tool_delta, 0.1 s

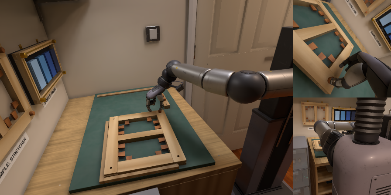R 7 393 628, 1 100 1, -99 1 -15, 23, tips 12 12 105, 13 60 105, 6 37 62, -8 33 55. Base. Camera 449, -4 46 88, 100 8 0

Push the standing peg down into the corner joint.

R500503508499501500485t503515498i500500500m500500500r500500500 B500500500
